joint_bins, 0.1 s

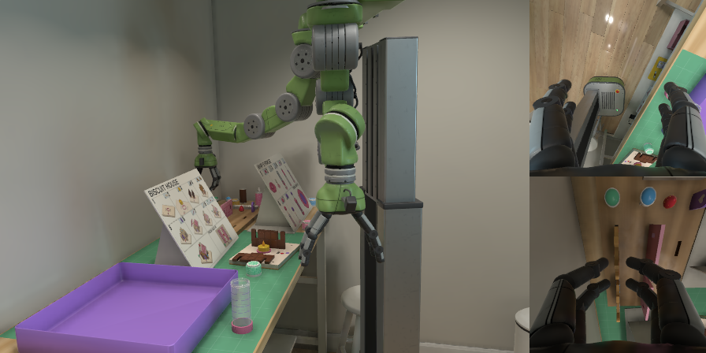R joints 42 28 28 39 142 115 -62, 488 -559 144, 0 0 -100, -95 30 0, 24, tips 19 -20 147, 18 20 147, -18 20 147, -18 -20 147. L joints 80 -44 75 77 127 139 -133, 133 492 190, 0 0 -100, 100 1 0, 126, tips 18 74 147, 18 -74 147, -18 -74 147, -18 74 147. Torso joints 840. Base. Camera 309 1351 496, -4 -99 -16, -100 4 -3

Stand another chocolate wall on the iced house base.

128 133 118 124 134 116 134 48 128 128 128 128 128 128 128 128 128 128 128 128 128 128 128 128 128 128 128 255 128 128 128 128 128 128 128 128 128 128 128 128 128 128 128 128
